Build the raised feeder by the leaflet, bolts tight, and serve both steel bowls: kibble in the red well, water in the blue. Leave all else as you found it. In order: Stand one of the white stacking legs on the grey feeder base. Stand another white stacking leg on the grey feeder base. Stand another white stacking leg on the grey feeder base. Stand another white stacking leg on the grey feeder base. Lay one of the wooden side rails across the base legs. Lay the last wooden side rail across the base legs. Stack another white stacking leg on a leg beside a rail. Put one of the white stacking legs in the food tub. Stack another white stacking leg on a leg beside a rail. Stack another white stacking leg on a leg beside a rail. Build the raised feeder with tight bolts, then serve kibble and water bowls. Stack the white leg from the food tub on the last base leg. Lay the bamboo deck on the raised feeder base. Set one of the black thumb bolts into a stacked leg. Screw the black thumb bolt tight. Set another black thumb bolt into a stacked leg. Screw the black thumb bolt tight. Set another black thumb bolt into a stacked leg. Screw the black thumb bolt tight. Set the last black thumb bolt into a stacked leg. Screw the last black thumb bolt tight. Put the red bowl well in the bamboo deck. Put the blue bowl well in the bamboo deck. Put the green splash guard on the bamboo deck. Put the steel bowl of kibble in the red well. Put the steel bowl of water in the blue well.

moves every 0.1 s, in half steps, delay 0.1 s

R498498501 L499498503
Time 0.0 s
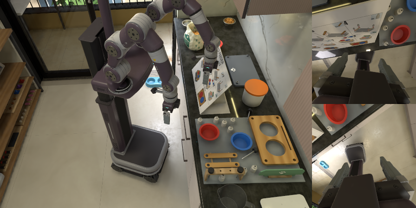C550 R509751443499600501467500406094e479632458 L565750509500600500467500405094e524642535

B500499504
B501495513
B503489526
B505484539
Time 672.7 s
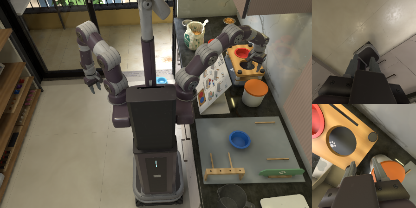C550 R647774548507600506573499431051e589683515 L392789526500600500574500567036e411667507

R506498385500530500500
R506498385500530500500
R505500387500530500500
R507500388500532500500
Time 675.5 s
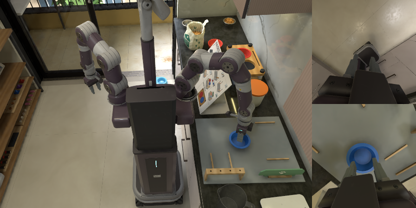C550 R607795436509599494453499412051e575675456 L392789526500600500574500567036e411667507

R501526507
R503538508501500498500
R504542506
R504538502
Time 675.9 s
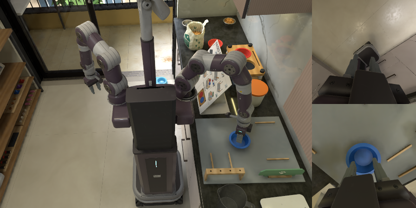C550 R607800437509599495453500412051e578679455 L392789526500600500574500567036e411667507

R502528501500500500528
R500516500
hold
hold
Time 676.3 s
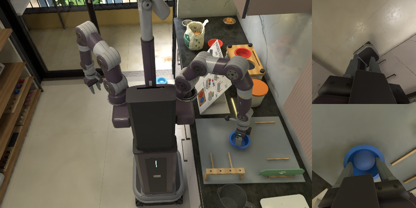C550 R608806437509599495453500412070e581683453 L392789526500600500574500567036e411667507

hold
hold
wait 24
R499480502
R501454507
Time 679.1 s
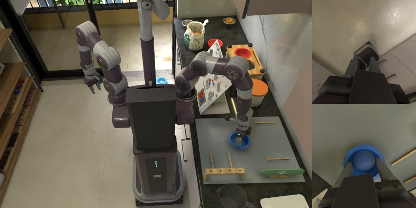C550 R608806437510599495453500412071e581683453 L392789526500600500574500567036e411667507

R517434524500498500500
R535430543500494500500
R552436563500492500500
R564444575501490498500
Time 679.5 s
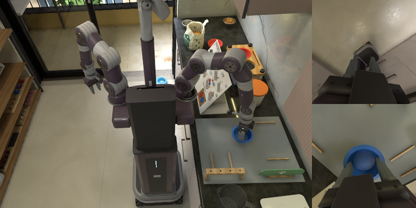C550 R611794441510599495455500411071e577675460 L392789526500600500574500567036e411667507

R570448580503490499500
R571450583502490501500
R572450581500490500500
R572450581500488500500
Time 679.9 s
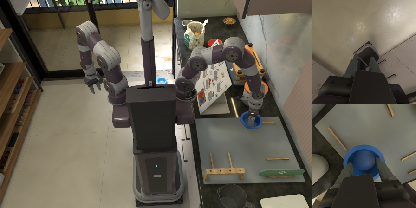C550 R625783457510599495461500408071e579670472 L392789526500600500574500567036e411667507

R572452581503484499500
R575454580503480499500
R575456580501478498500
R574456582501478498500
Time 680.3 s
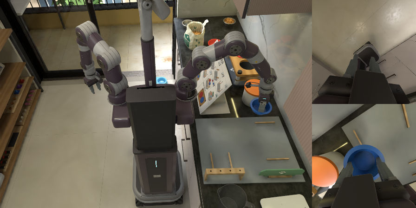C550 R640774474510599496471499404071e582670481 L392789526500600500574500567036e411667507

R568458586501476498500
R558464592501476498500
R539474599501470498500
R520484605502464501500
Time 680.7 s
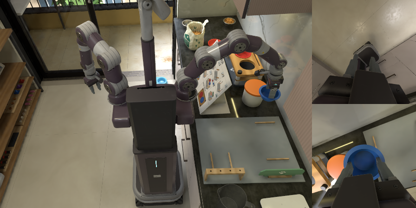C550 R654766492511599498487499401071e588674489 L392789526500600500574500567036e411667507

R505492609502460501500
R496496609501460498500
R490502608501460498500
R486508604503464499500
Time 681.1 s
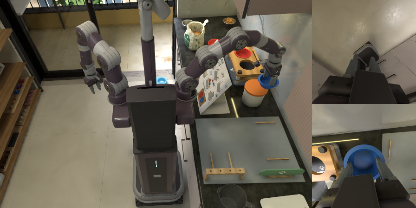C550 R656764514510599501515499401071e590676499 L392789526500600500574500567036e411667507

R481520604503482499500
R476530606500502500500
R471538606500510500500
R470540599503512499500
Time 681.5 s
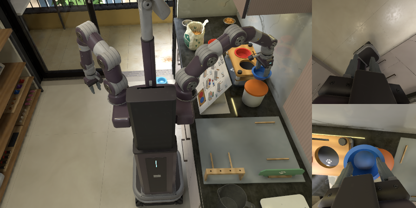C550 R653768536510599502528499404071e590681510 L392789526500600500574500567036e411667507

R476532577503510499500
R481522553503508499500
R490510526
hold
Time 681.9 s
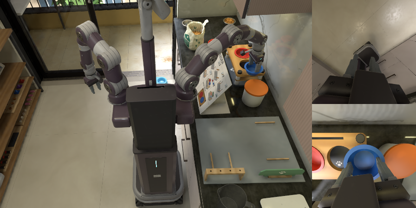C550 R648775553511599501521499402071e589686520 L392789526500600500574500567036e411667507

hold
hold
hold
hold
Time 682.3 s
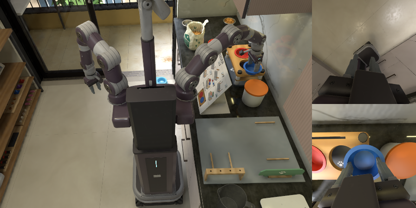C550 R647776554511599502520500402071e589687520 L392789526500600500574500567036e411667507

B506500500
B520500500
B535500499
B543500499
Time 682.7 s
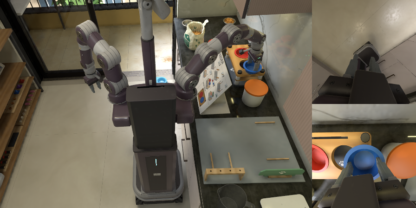C550 R647775558511599503520501402071e589687523 L392789530500600501574499567036e411667511

B542500499
B530500500
R498494490 B513500500
hold
